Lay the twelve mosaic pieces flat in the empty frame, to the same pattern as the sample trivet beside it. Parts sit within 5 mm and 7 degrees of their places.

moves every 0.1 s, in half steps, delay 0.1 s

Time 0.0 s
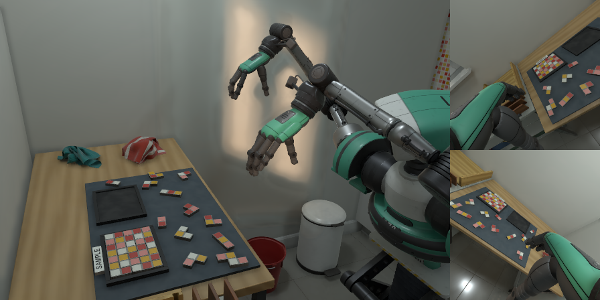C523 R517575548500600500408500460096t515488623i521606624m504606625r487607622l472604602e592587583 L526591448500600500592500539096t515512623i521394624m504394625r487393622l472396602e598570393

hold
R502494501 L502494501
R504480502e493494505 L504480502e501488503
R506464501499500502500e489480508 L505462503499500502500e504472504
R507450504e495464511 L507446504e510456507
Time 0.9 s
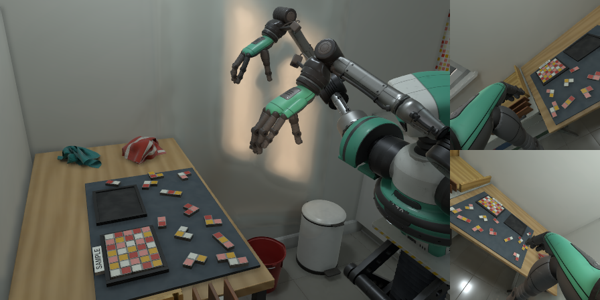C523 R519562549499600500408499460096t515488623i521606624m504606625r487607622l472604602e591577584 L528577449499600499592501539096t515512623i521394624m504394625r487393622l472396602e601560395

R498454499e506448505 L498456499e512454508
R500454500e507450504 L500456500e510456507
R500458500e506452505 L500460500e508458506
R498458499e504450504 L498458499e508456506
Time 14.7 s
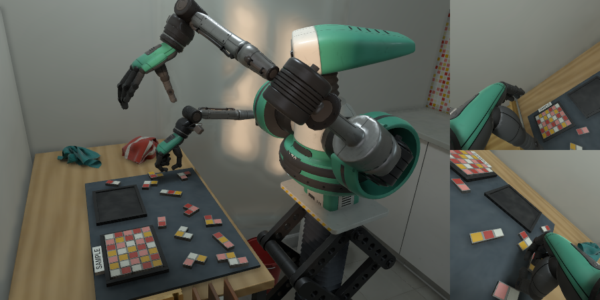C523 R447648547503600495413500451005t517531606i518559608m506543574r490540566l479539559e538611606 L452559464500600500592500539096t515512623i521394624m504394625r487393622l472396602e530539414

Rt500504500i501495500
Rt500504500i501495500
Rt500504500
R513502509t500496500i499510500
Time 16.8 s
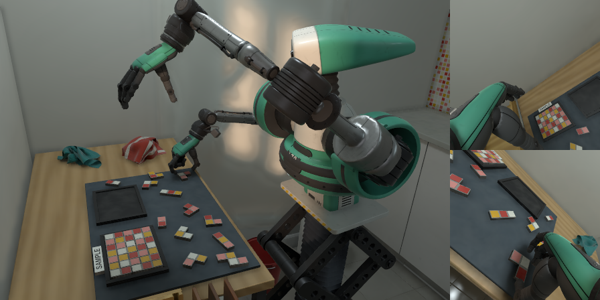C523 R460653555500600500414500449037t515511613i515583614m506544574r490540566l479539559e556615602 L452559464500600500592500539096t515512623i521394624m504394625r487393622l472396602e530539414

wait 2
R500500500
hold
R500504500t501505494i501495494
R502512501
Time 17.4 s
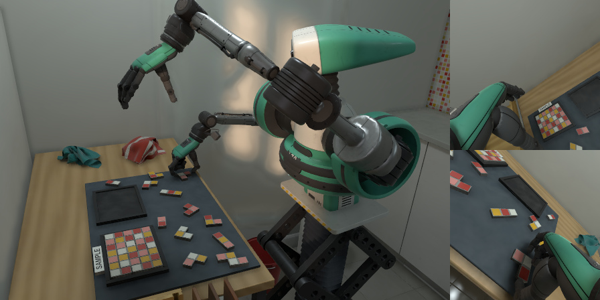C523 R460655555500600500414500449037t515511613i515583614m506544574r490540566l479539559e556615602 L452559464500600500592500539096t515512623i521394624m504394625r487393622l472396602e530539414

R502514501t501504495i501495495
Rt501504498i501496499
R500500500t501505499i501495500
Rt500501500i500499500
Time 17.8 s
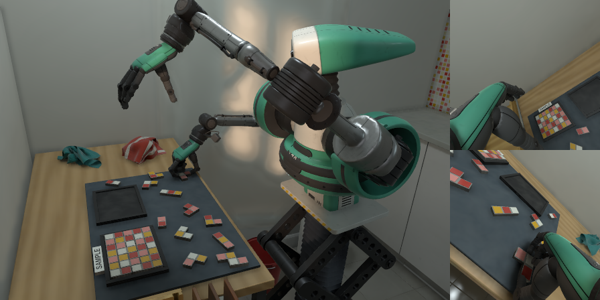C523 R460657555500600500414500449028t516517607i516577608m506544574r490540566l479539559e557615602 L452559464500600500592500539096t515512623i521394624m504394625r487393622l472396602e530539414

Rt500504500i500496499m500500499r500500499l500500499
Rm500500497r500501498l500500498
Ri501495499r500500497
R500498500t501505499m500500497r500500497l501501498
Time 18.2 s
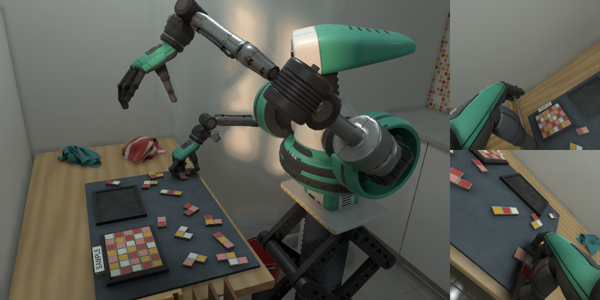C523 R460657555500600500414500449027t516517607i516576608m506544572r490540564l478539558e557615602 L452559464500600500592500539096t515512623i521394624m504394625r487393622l472396602e530539414

R500486500m500500497r500501498l501501498
R496474498t500505499
R487468491497500501500
R473468482496502498500t500507498i501493498m500500498r499500498l500500499
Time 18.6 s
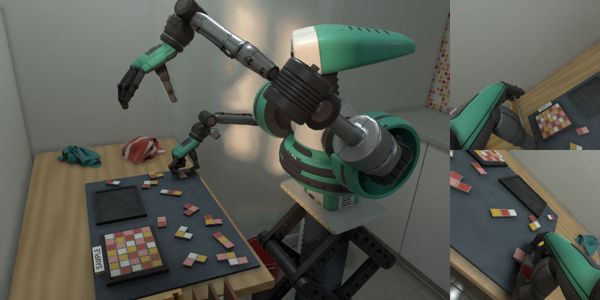C523 R459653555500600500414500449027t516518607i517576608m506544569r491541562l479540556e556615602 L452559464500600500592500539096t515512623i521394624m504394625r487393622l472396602e530539414

R454472471495504497500e432486516
R439476461493504496500t500508498i501492497m500501498r500501497l500500498e412478516
R424484451493504496500e395470515
R416490445495504497500t500509498i501490497m500501498r500501498l500501498e386458510
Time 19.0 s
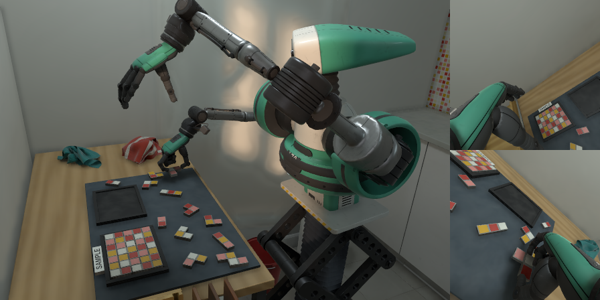C523 R450648549502600496413500451027t516518607i517576608m506544567r490541559l479540554e544613605 L452559464500600500592500539096t515512623i521394624m504394625r487393622l472396602e530539414

R411494440496506500500e382442504
R412496439497506501500t500510497i501489496m500500497r499501498l500501498e383418498
R417498441499506502500e384394487
R419496447
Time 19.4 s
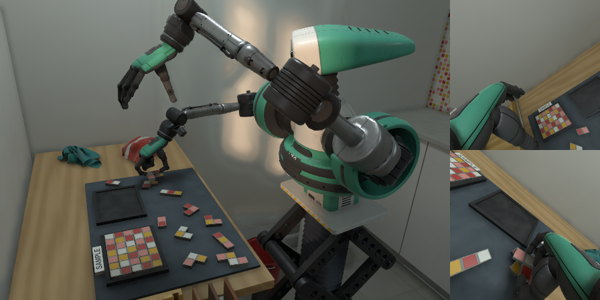C523 R432648537504600493411501454027t516518607i516576608m506545564r490542557l478541552e520601606 L452559464500600500592500539096t515512623i521394624m504394625r487393622l472396602e530539414

R418496448501506503500e385342448
R414496449501506503500
R414500440499506502500
R412502439
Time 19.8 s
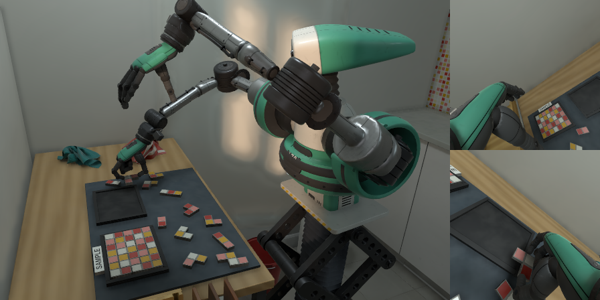C523 R416647527504600494409501458027t517518607i516576608m506545563r489543557l478541552e497572596 L452559464500600500592500539096t515512623i521394624m504394625r487393622l472396602e530539414

R423506444499504502500
R435510455499504502500
R453512468
R469512478499502502500
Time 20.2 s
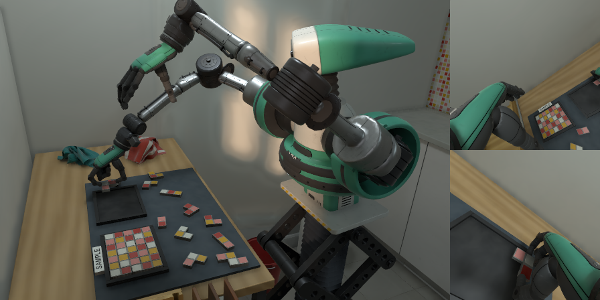C523 R401649516504600494408501460027t517518607i516576608m506545563r489543557l478541552e482563578 L452559464500600500592500539096t515512623i521394624m504394625r487393622l472396602e530539414

R484510488
hold
hold
hold
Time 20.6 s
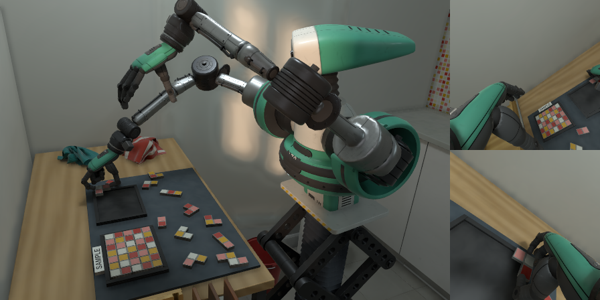C523 R398651514503600494408500461027t517518607i516576608m506545563r489543557l478541552e479564573 L452559464500600500592500539096t515512623i521394624m504394625r487393622l472396602e530539414

hold
hold
R503498499496500500500
R504500500492500498500
R506502501493500496500
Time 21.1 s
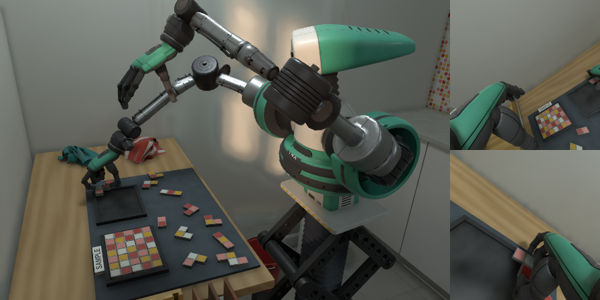C523 R398650514503600492408500461027t517518607i516576608m506545563r490543557l478541552e479565574 L452559464500600500592500539096t515512623i521394624m504394625r487393622l472396602e530539414

R504506502
R502508501
R500510500
R500510500
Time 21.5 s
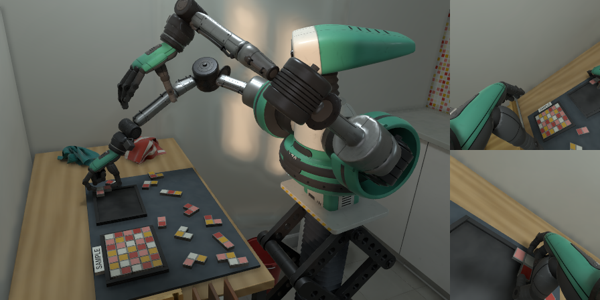C523 R398652514504599490408500461027t517518607i516576608m506545563r489543557l478541552e479566575 L452559464500600500592500539096t515512623i521394624m504394625r487393622l472396602e530539414

R500510500
R500508500
R497508501
R497506501
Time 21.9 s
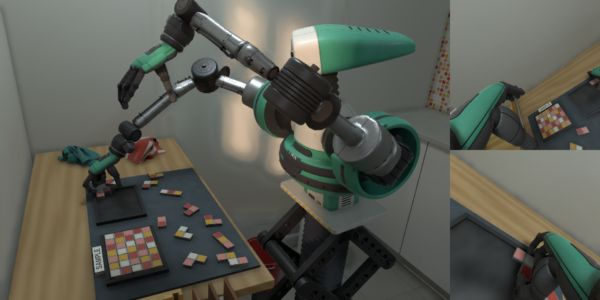C523 R398654514504599490408500461027t517518607i516576608m506545563r489543557l478541552e479567574 L452559464500600500592500539096t515512623i521394624m504394625r487393622l472396602e530539414

hold
hold
Rt498510497i502489496m500500499r500501499l500500499
hold
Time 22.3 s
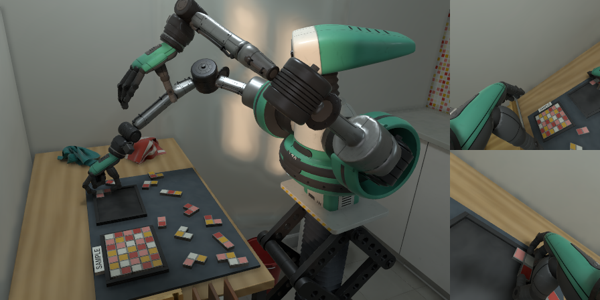C523 R398655514504599490408500461027t517518607i516576608m506545563r490543557l478541552e478567574 L452559464500600500592500539096t515512623i521394624m504394625r487393622l472396602e530539414

Rt499506498i501493498r500500499
R500498500t500501500i500499500m500500501r500499500l500500501
R500496500t501499500i500501500m500500501r500499501
R500494500t500498500i500502500
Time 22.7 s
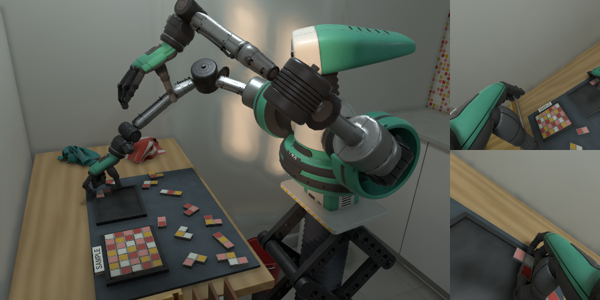C523 R398655514504599490408500461027t516518607i516576608m506545563r490543556l478541551e478567574 L452559464500600500592500539096t515512623i521394624m504394625r487393622l472396602e530539414

R502490501t500497501i500503500
R503484499504500502500t499494505i499506505m500499504r500500503l501500501
R501470498509500504500t499495505m500499507r500499504l501498505e504472493
R500446496511500505500i499503504m500499507r500499503l501499504e509462495
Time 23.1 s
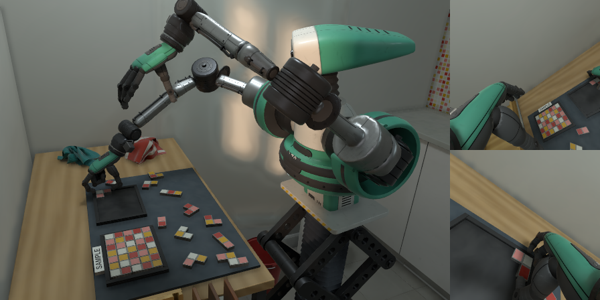C523 R398652514504600491408500461034t516513610i516581611m506544566r490542558l478541552e479566574 L452559464500600500592500539096t515512623i521394624m504394625r487393622l472396602e530539414

R502426496511500505500m500500506r500497504l500499502e514460503
R501416498509500504500m500500504r500498504l500500502e517462506
R502426501507500504500e515468505
R502456501506500501500e508482502
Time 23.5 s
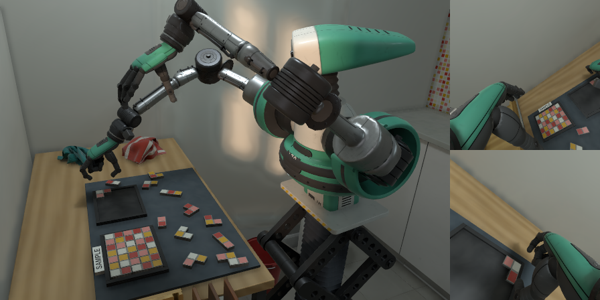C523 R398638514500600498408499461036t515511612i515583613m506543573r490539564l478540557e481559574 L452559464500600500592500539096t515512623i521394624m504394625r487393622l472396602e530539414

Rm500500501r500500502l501500502
Rr500501502
hold
Rl500499501
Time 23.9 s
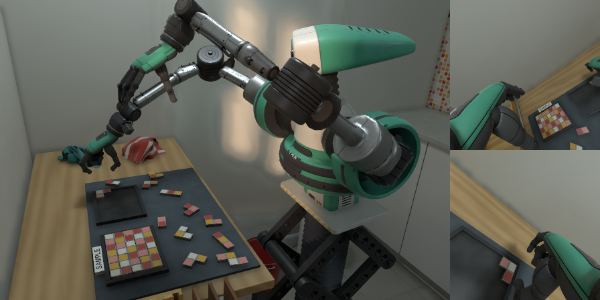C523 R398635514500600500408500461036t515511612i515583613m506543574r490540566l479540559e482556574 L452559464500600500592500539096t515512623i521394624m504394625r487393622l472396602e530539414

R502500501
R508502506498500499500
R514506516499498497500e510514525
R525508526498498495500e516524539
R534510535499498493500e523534552
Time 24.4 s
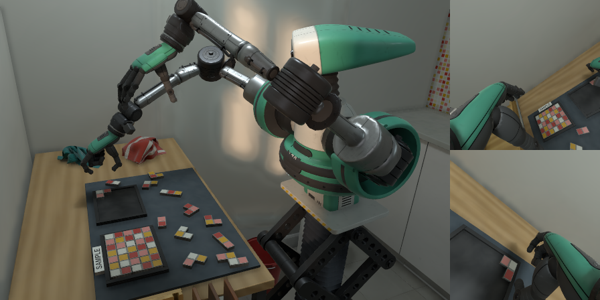C523 R399635515500600500408500460036t515511612i515583613m506543574r490540566l478539560e483557576 L452559464500600500592500539096t515512623i521394624m504394625r487393622l472396602e530539414

R540508540499496493500e531544560
R546506547498494495500e541550567
R551506550498494495500e549558569
R554500553497496496500e555560565
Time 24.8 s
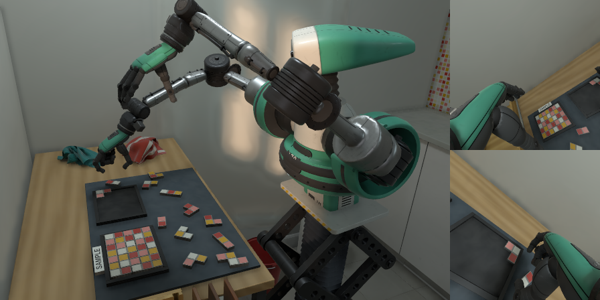C523 R407637523505600499409504458036t515511612i515583613m506543574r490540566l478539560e489566588 L452559464500600500592500539096t515512623i521394624m504394625r487393622l472396602e530539414

R555498556499496497500e562566564
R554494558498496499500
R554494558499496502500
R552492557501498503500e573574538
